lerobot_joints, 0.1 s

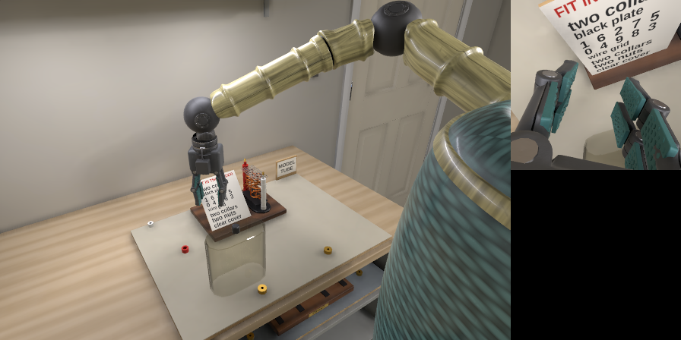R joints 113 -1 65 89 -65 -67 106, 663 257 143, 0 0 -100, -43 -90 0, 50. Torso joints 677. Base. Camera -105 398 648, 82 -29 -49, -34 -94 -2
{"j1.pos": 112.7, "j2.pos": -1.3, "j3.pos": 64.8, "j4.pos": 89.5, "j5.pos": -64.9, "j6.pos": -66.8, "j7.pos": 106.0, "grip.pos": 44, "t1.pos": 677.1, "forward.pos": 0.0, "left.pos": 0.0, "turn_left.pos": 0.0}

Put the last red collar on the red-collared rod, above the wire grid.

{"j1.pos": 111.6, "j2.pos": -6.3, "j3.pos": 63.2, "j4.pos": 87.5, "j5.pos": -64.6, "j6.pos": -63.9, "j7.pos": 118.6, "grip.pos": 44, "t1.pos": 676.3, "forward.pos": -0.1, "left.pos": 0.0, "turn_left.pos": 0.0}
